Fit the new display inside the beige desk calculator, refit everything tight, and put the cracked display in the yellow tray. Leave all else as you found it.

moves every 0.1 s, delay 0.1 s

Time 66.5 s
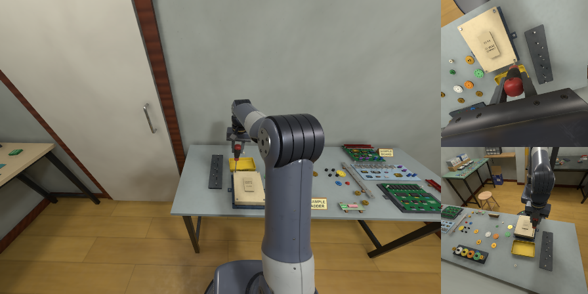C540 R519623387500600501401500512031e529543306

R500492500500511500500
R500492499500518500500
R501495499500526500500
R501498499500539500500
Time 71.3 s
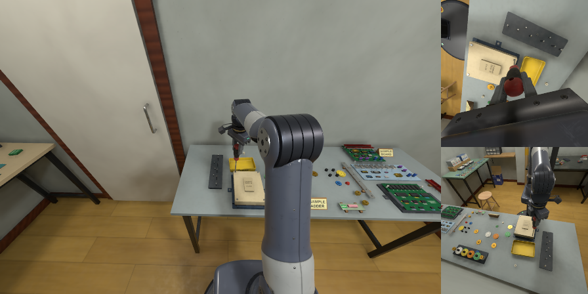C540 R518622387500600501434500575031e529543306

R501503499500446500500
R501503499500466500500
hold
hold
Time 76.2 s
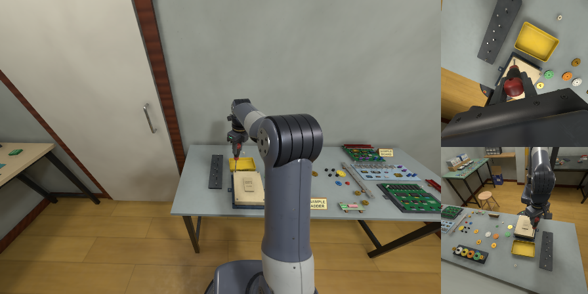C540 R519622387500600500564500577031e529543306

R500503499500442499500
R501503499500442500500
R501503499500442500500
R500503499500443499500
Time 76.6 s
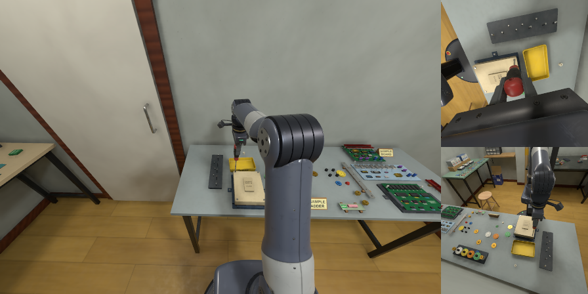C540 R519622387500600501482499598031e529543306

R500503499500442499500
R501503499500442499500
R501503499500442500500
R501503499499446500500
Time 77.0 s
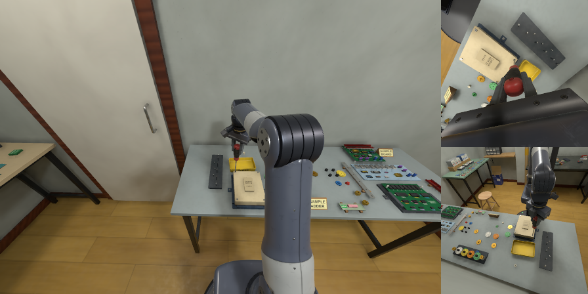C540 R518622387500600501414500550031e529543306

R500503500500466499500
R500503499
R501503499500498500500
hold
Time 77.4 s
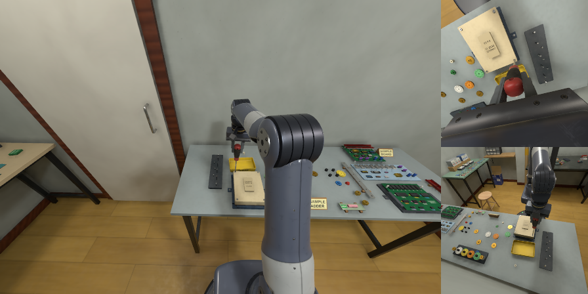C540 R518622387500600501401500513031e529543306

R501502500
R501497500500504500500
R501492500500510500500
R501491499500518500500
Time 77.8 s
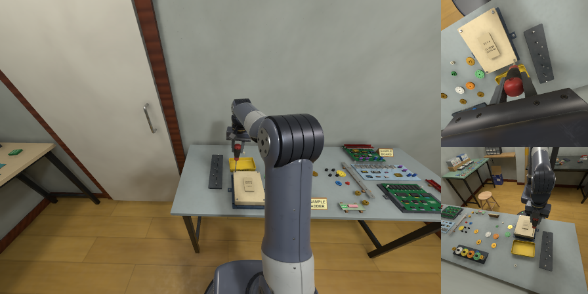C540 R519622387500600500402500517031e529543306

R500496499500526500500
R500498499500539500500
R500499499500551501500
R501499499501556501500
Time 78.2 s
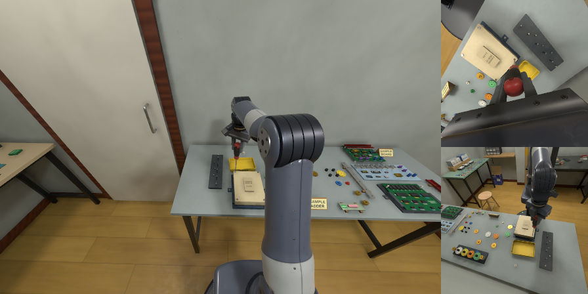C540 R518620387500600500421500562031e529543305

R501499500501557500500
R501499499500558500500
R500500499500558501500
R501499499500557501500
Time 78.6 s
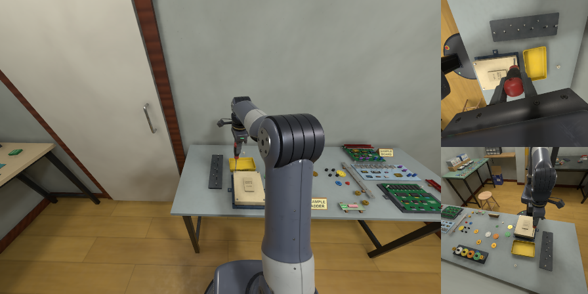C540 R519620387500600500497500600031e529543305

R501499499500557501500
R501499499500558501500
R501499499500558500500
R501499499500557500500
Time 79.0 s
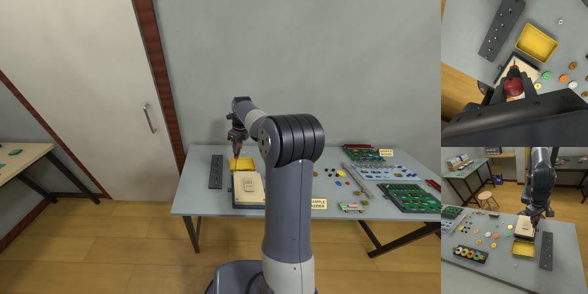C540 R519620387500600500574500567031e529543305

R500499499501557501500
R501499499501557501500
R501499499500557501500
R501499499500558501500
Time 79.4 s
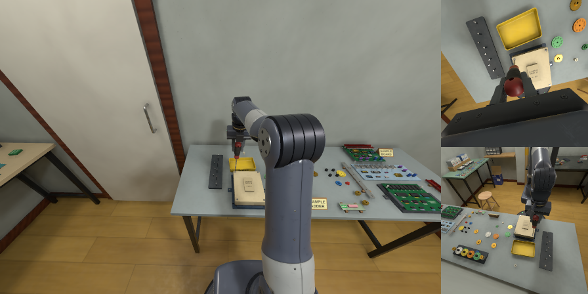C540 R519620387500600500599500486031e529543305

R501499499500557500500
R500499499500557500500
R500499499500558501500
R501499499501558501500
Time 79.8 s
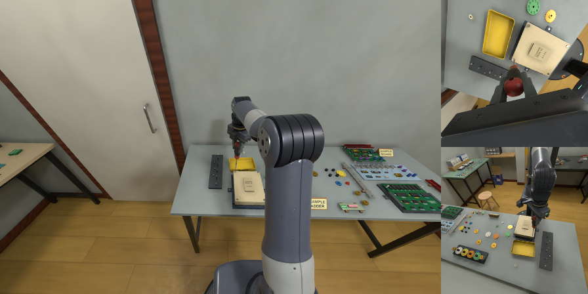C540 R519620387500600500553500415031e529543306

R501499499501554500500
R500501499500541500500
R500503499500525500500
R501506499
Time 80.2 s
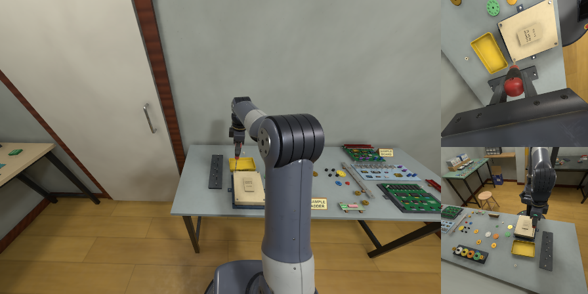C540 R519621387500600500485500401031e529543305

R501507498500495500500
R501505499500472500500
R501503499500453500500
R500503500500445500500
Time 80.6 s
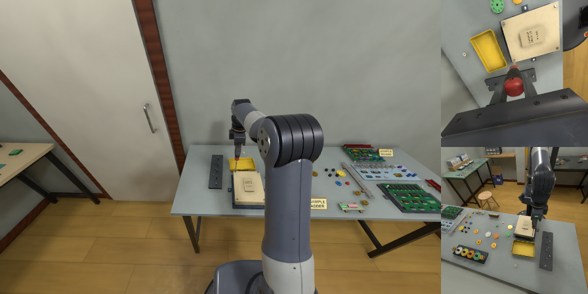C540 R519622387500600500508500400031e529543306

R500503500500443500500
R500503500499442500500
R500503499500442500500
R500503499500442500500
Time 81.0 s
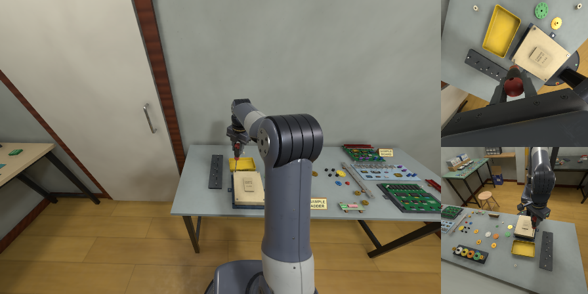C540 R519622387500600500581500441031e529543306

R500503499500442500500
R500503500499443499500
R500503499499443499500
R501503499499441499500
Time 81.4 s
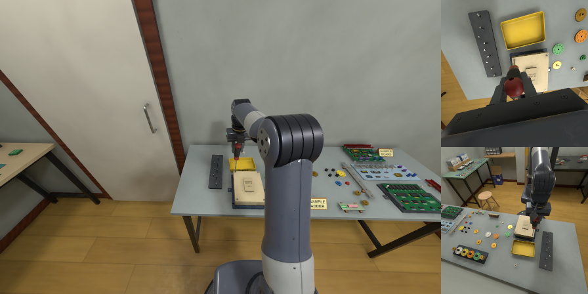C540 R518622387500600501597500522031e529543306

R501503499499441500500
R501503499499443500500
R500503499500443499500
R500503499500442499500
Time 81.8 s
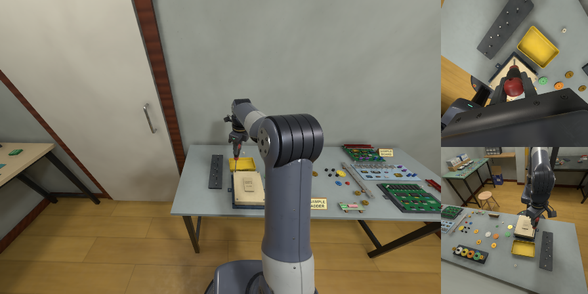C540 R519622387500600501546500589031e529543306

R501503499500442499500
R501503499500442499500
R501503499500442499500
R501503499500443499500
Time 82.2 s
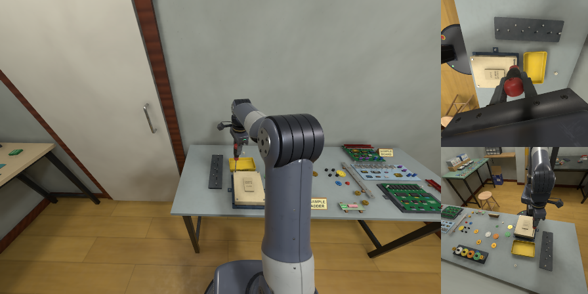C540 R518622387500600501462499592031e529543306

R501503499500442499500
R501503500500442499500
R501503500500447499500
R501503500500466500500
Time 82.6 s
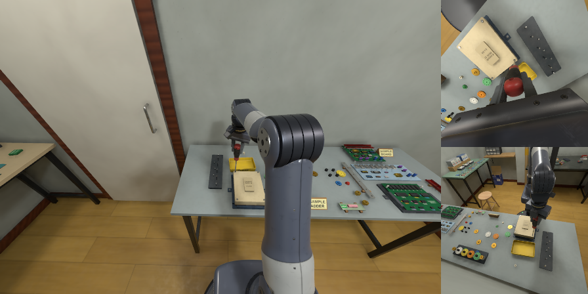C540 R518622387500600500405500532031e529543306

R501503499500487500500
hold
hold
R500497500500504500500
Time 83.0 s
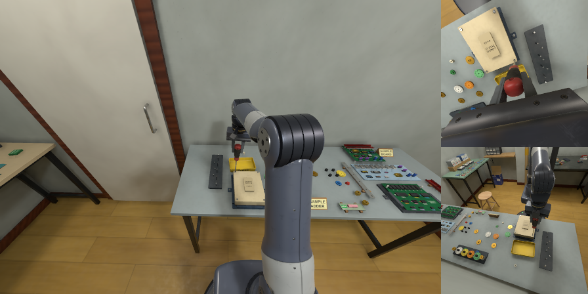C540 R519622387500600500401500512031e529543306

R500492500500511500500
R500491499500518500500
R501495498500526500500
R501498499500539500500
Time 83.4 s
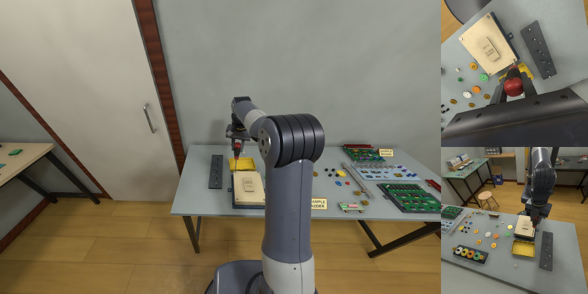C540 R518620387500600500406500533031e529543305

R501499500500551500500
R500499500501557501500
R500499499501557501500
R501499499500557500500
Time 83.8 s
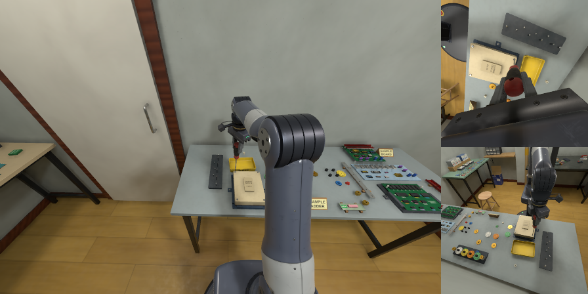C540 R518620387500600501455499589031e529543305

R501500499500557500500
R500500500500557501500
R501499499500557501500
R501499499500557501500
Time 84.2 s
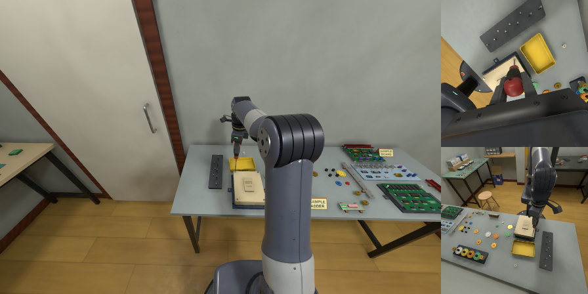C540 R518620387500600500540500592031e529543305

R501499499500557500500
R501499499500557500500
R501499499501558501500
R501499499501558501500
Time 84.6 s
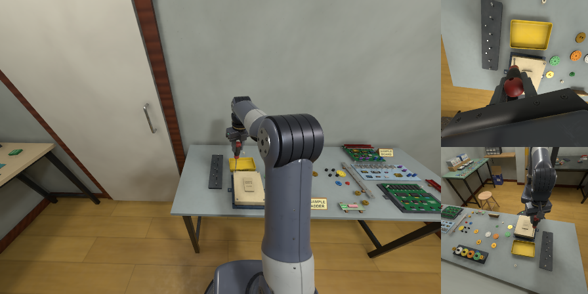C540 R519620387500600500596500529031e529543306

R501499499500557501500
R501499499500557500500
R501499499500557500500
R500499499500557501500
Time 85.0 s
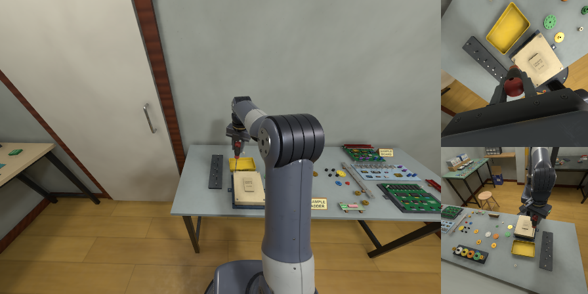C540 R519620387500600500584500446031e529543305

R501499499501558501500
R501499499501557500500
R500499498500555500500
R500501499500542501500
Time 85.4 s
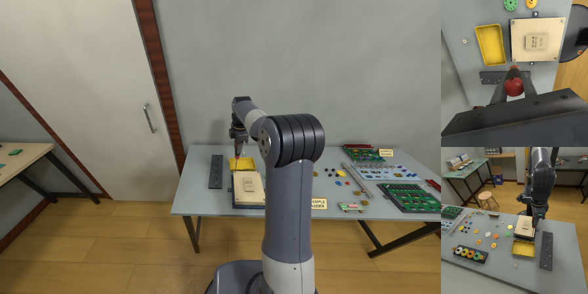C540 R519620387500600500513500401031e529543305

R501503499500525501500
R501506499500509500500
R500507499500495500500
R500504499500473500500
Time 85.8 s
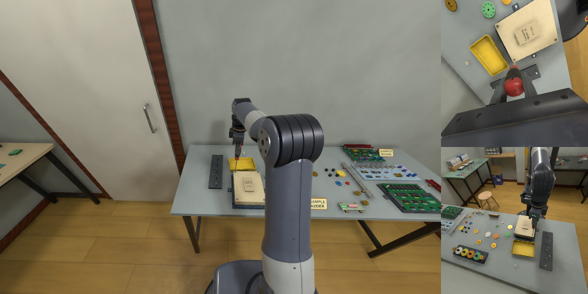C540 R519622387500600500482500402031e529543306

R501502499500453500500
R501502499500444500500
R501502499500443500500
R500502499500443499500
